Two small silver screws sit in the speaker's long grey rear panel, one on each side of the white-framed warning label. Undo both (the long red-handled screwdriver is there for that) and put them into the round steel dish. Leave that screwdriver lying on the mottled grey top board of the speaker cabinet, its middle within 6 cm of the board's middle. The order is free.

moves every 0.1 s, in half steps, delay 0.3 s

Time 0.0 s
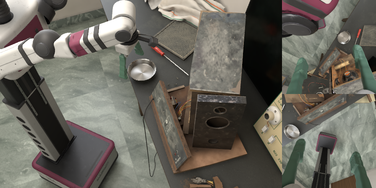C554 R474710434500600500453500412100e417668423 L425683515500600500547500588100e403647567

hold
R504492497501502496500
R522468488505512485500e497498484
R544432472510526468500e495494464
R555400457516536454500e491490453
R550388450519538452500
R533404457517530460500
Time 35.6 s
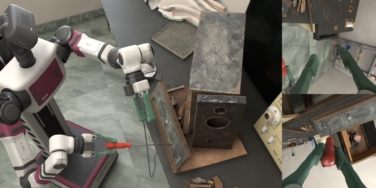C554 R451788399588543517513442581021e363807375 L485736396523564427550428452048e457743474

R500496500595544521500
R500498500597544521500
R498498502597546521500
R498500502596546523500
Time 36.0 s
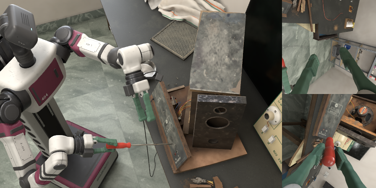C554 R450787399588544519543410512021e363806374 L485736396523564427550428452048e457743474

R500500500595544521500
R500498500597544521500
R500498500591542520500
R500500500555526512500
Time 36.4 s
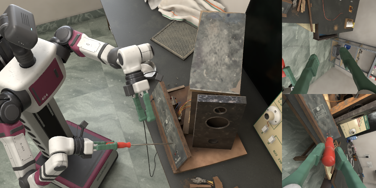C554 R450787399587544521546439436021e363806374 L485736396523564427550428452048e457743474

R498500500517510505500
R498500502502502502500
hold
R500500500
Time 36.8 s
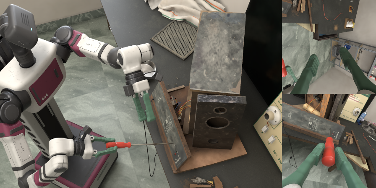C554 R450787399588542523527494404021e362806374 L485736396523564427550428452048e457743474

R500504500
R498510500
R498512502
R503510504
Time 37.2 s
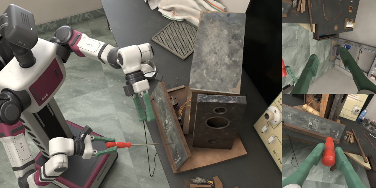C554 R450787399588542522527496404021e362806374 L485736396523564427550428452048e457743474

R507506503
R508504501
R509504502
R511506504
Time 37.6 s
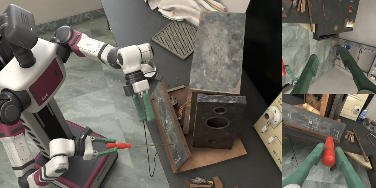C554 R451790399588542522527496404021e361808376 L485736396523564427550428452048e457743474

hold
L506502501
R513504502 L509504502500500502500
hold
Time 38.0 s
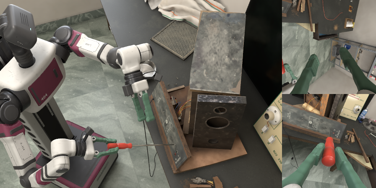C554 R451790400588542522526495404021e362809377 L484735395523564427549428452048e457743474

R513504502494496499500
R511504502460480491500
R511504502423464482500
R511504502407456479500
